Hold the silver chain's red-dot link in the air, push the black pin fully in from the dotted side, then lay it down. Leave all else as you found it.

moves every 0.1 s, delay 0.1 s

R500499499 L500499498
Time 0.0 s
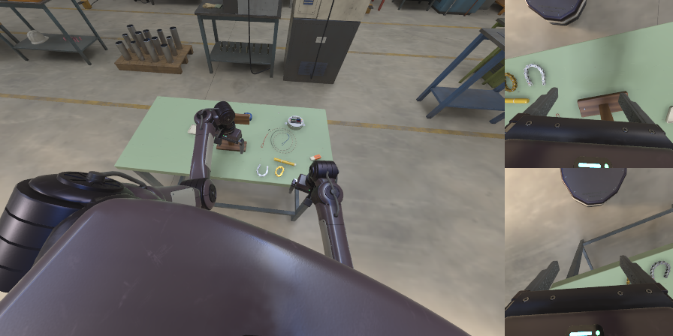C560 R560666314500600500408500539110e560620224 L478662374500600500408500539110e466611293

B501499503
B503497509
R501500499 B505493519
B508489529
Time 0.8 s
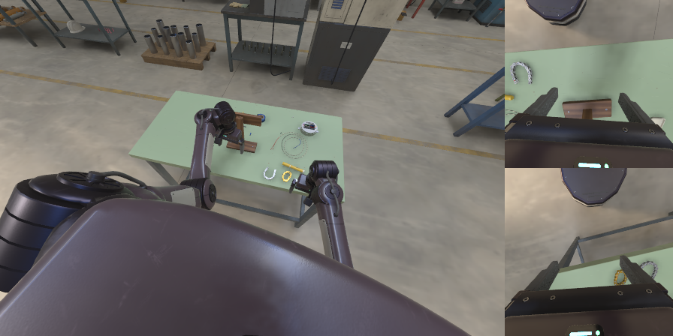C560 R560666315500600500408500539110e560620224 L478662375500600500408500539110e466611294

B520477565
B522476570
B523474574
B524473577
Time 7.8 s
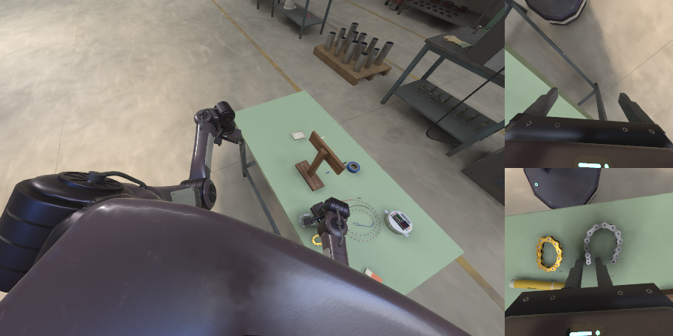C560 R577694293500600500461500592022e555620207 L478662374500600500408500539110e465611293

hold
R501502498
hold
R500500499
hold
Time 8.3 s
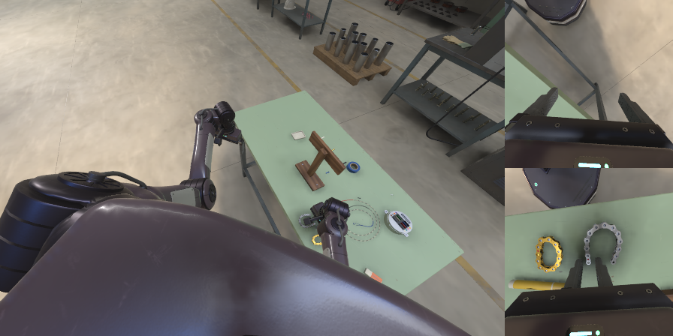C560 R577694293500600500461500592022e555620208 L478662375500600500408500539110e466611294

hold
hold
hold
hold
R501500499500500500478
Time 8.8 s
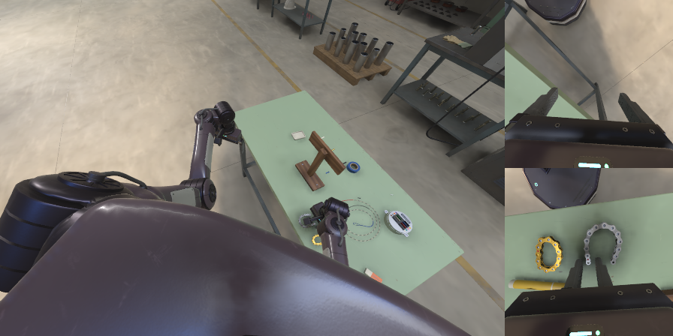C560 R577694293500600500461500592022e555620208 L478662374500600500408500539110e466611294

hold
hold
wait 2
R500500498
hold
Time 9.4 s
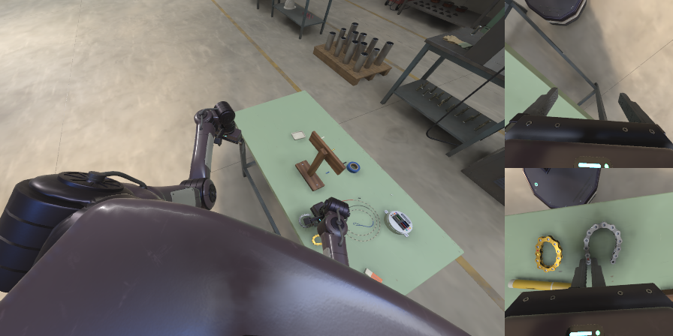C560 R577694293500600500461500592008e555620207 L478662374500600500408500539110e465611293

hold
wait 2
R500491499500500499500 L499498487504497500460
R500482499499500497500 L499496474507494499460
R500474500499500496500 L502494462511490498460
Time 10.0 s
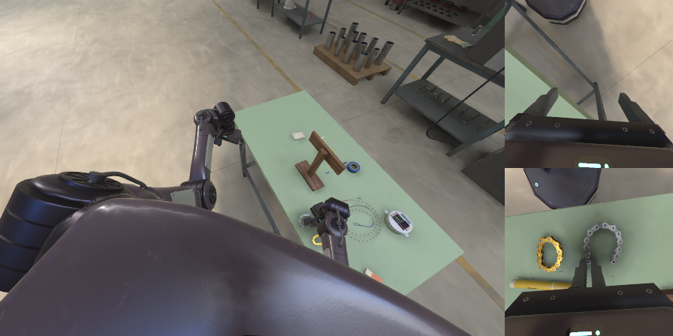C560 R577693293501600500461501592008e556620206 L478662372500600502407499537110e466613290

R500469501499500496500 L505491456513486497500
R498467504502501496500 L510488454514483494500
R496468508507502496500 L516486456513479491460
R494471512514502496500 L522485459510477488460
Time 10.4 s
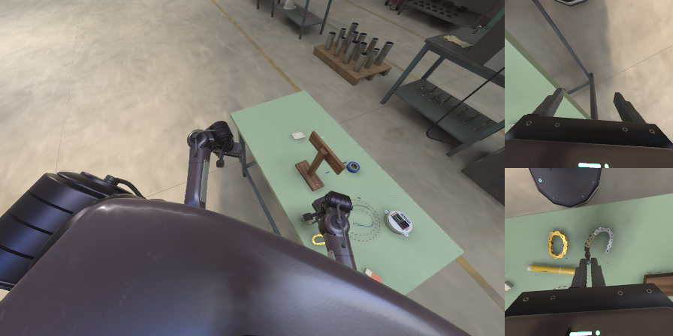C560 R576680295507600500461503592008e565620205 L480658355503598522401499517085e462620265

R492474515520503496500 L528484462508476485460
R491476517524504498500 L532483466505476483500
R491478518526504499500 L535483470502476482500
R492481519528504500500 L537484475500476481500
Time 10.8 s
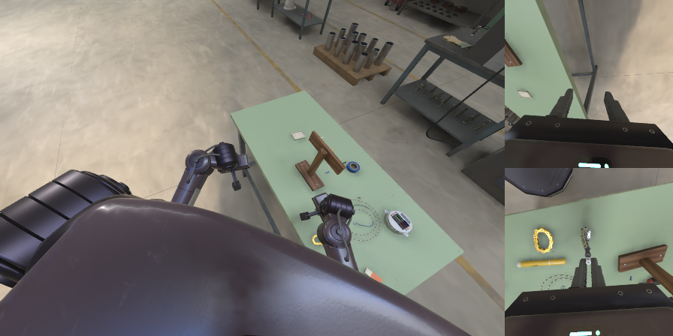C560 R573668301513595527465479591008e566618197 L492651339511592537404519481049e441618249

R492483519529503501500e459489472 L538485478497477481500
R491484519530503503500e466487474 L538485482495478481500
R491484519531503504500e477488478 L538485485494478481500
R491486517531502505500e488490483 L537487487492479482500
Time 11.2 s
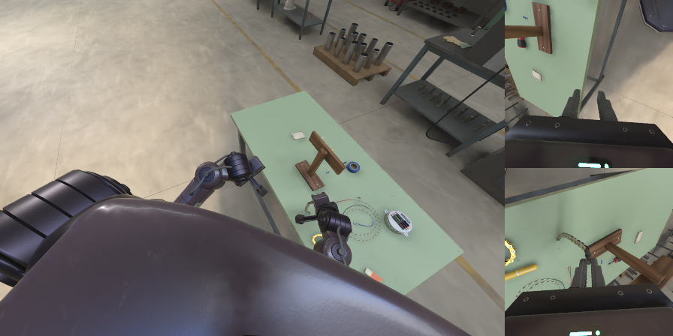C560 R570660310513576564471441576008e552614186 L509644330523589540426543448031e433616251

R490487516531501506500e495493489 L537489489491481483500
R490487515531501507500e499498495 L537490491490482484500
R491488515530501508500e501502502 L536491494489482485500
R491489514530500508500e502505510 L535493495489484486500
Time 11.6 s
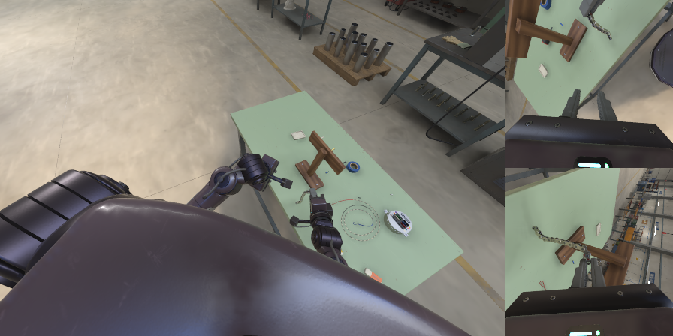C559 R565654318510540591480411541008e548611181 L526639325534586537459549423031e439618253

R492488514530499508500e502508517 L534495497489485487500
R493488513530499508500 L532498499491487490500
R493489512529498508500 L531501500493490492500
R495490510525498507500 L525505503496495495500
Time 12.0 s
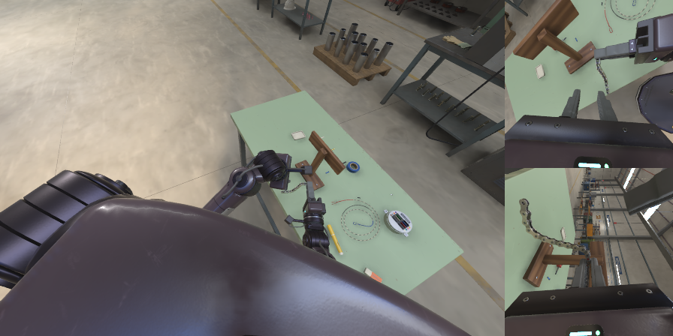C559 R562650325507497600493400498008e548614188 L541637325542585532487541410031e450620255

R497491508521499505500 L519507503
R498493506515499503500 L513508502
R498494504510499502500 L507508502500500500500
R499496501505499502500 L503504501
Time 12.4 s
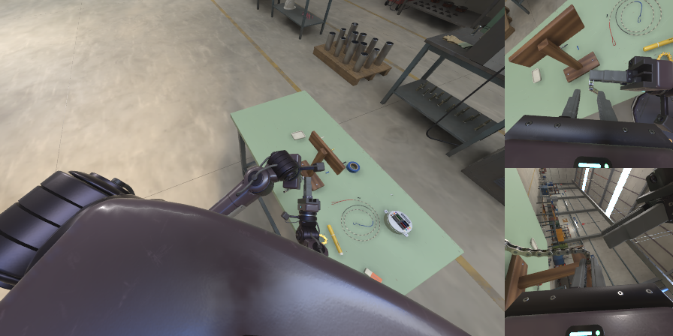C560 R560646329506465594502406465008e551619200 L551641326544584531493538408031e455621259

R499498499502500501500
hold
hold
hold
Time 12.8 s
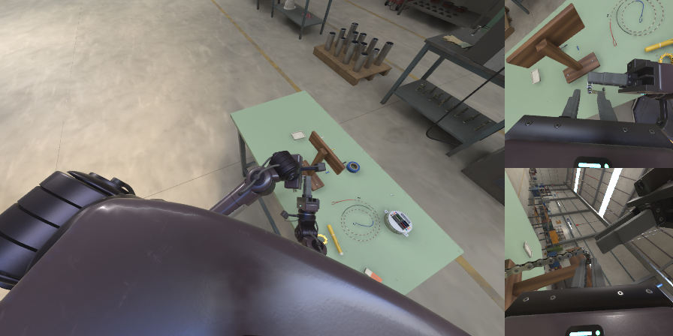C560 R560646329507462592504408462008e551619201 L551641327545584531493537408031e456621260

L500500499
hold
L500501500
L501504500e499500506
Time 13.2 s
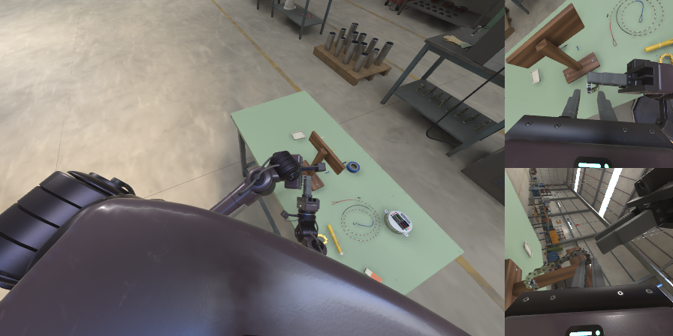C560 R560646329507462592504408462008e551619201 L551642327545584531493537408031e456621260

L503507501e499500507
L504509503e501500505
L504509503e502500503
L504508502500499500489e502500503
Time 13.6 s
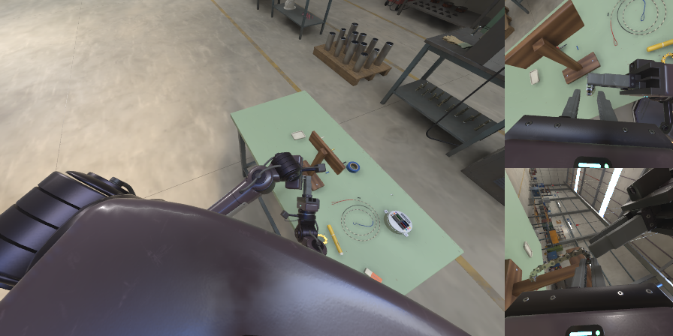C560 R560646329507462592504408462008e551619201 L553645328545584531493538408031e456621262

L503506501
L502503500
L501502500
hold
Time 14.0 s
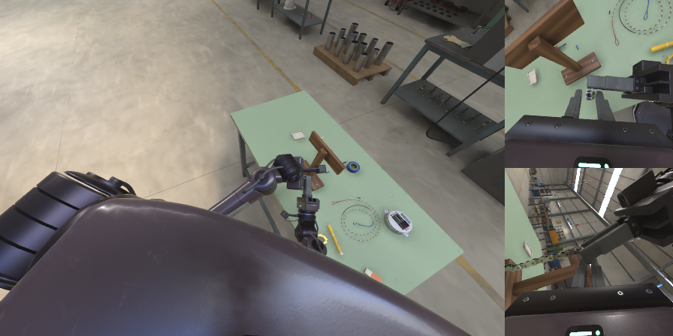C560 R560646329507462592504408462008e551619201 L554648329544584531494537407020e456621263

L499499499
L499499499500500500481
hold
hold
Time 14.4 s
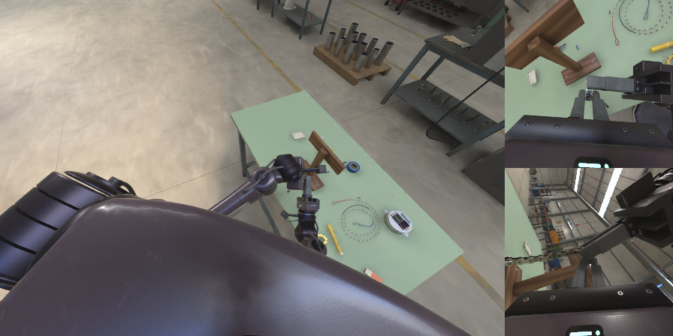C560 R560646329507462592504408462008e551619201 L554648329544584531494537407010e456621263

hold
hold
hold
hold
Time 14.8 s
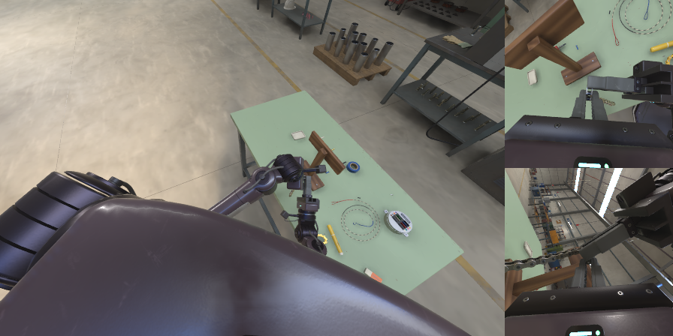C560 R560646329507462592504407462008e551619201 L554648329544584531494537407010e456621263

hold
L499499498
hold
hold
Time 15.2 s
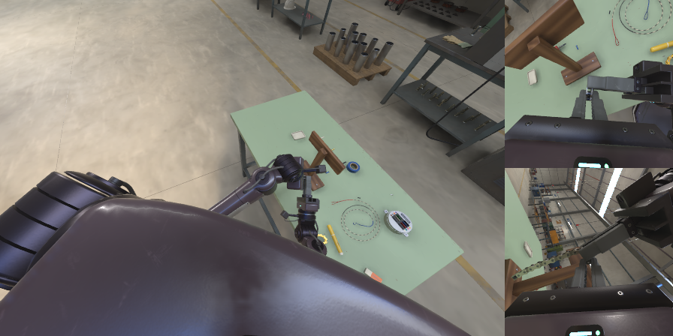C560 R560646329507462592504408462008e551619201 L554648329544584531494537407010e456621263

hold
hold
hold
hold
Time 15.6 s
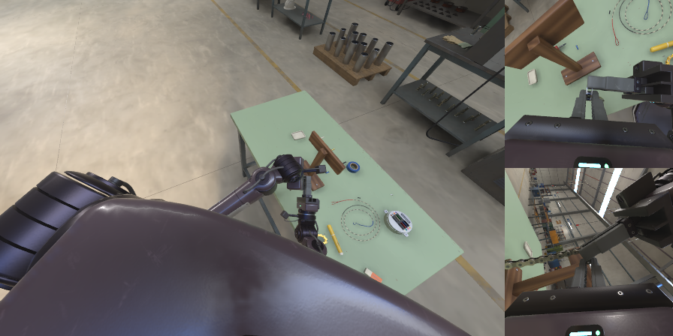C560 R560646329507462592504408462008e551619201 L554648329544584531494537407010e456621263

hold
hold
hold
hold
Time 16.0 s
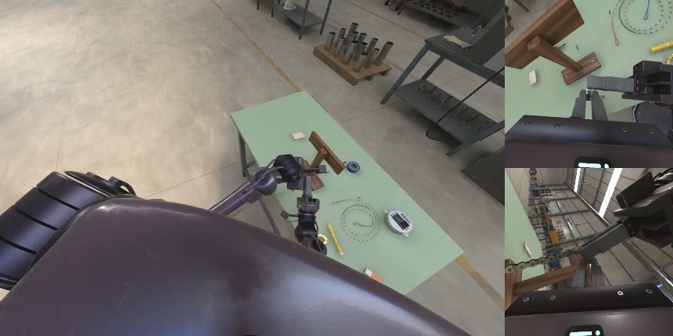C560 R560646329507462592504408462008e551619201 L554648329544584531494537407010e456621263

hold
hold
hold
hold
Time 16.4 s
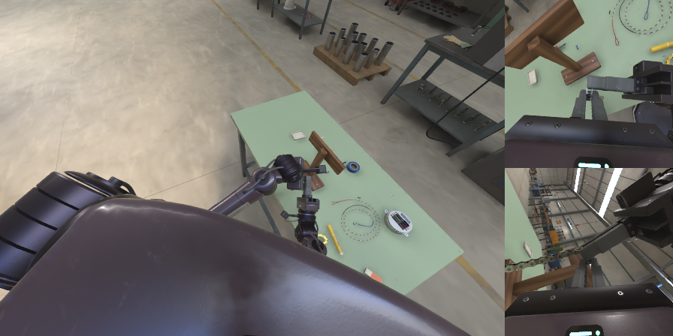C560 R560646329507462592504408462008e551619201 L554648329544584531494537407010e456621263

hold
hold
hold
hold
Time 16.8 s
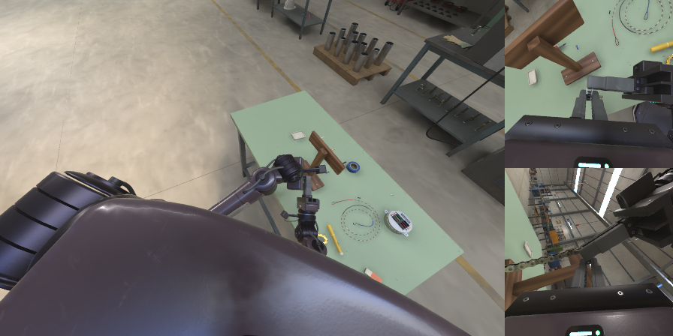C560 R560646329507462592504408462008e551619201 L554648329544584531494537407010e456621263

hold
hold
hold
hold
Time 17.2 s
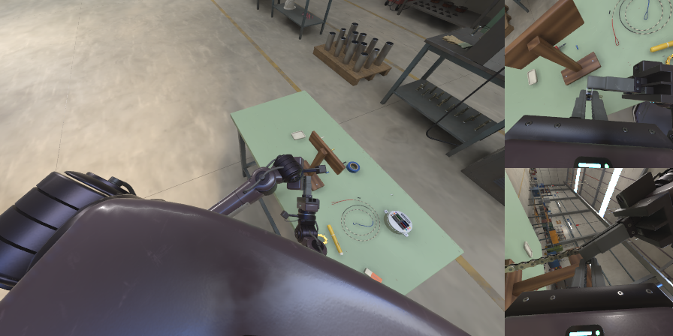C560 R560646329507462592504408462008e551619201 L554648329544584531494537407010e456621263

hold
hold
R500499500500500500514
hold
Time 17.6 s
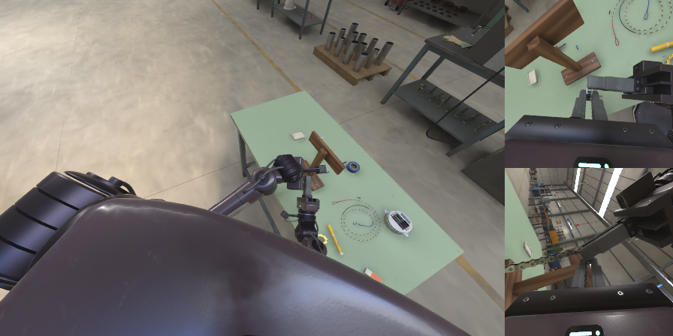C560 R560646329507462592504408462008e551619201 L554648329544584531494537407010e456621263

hold
hold
hold
L499499499
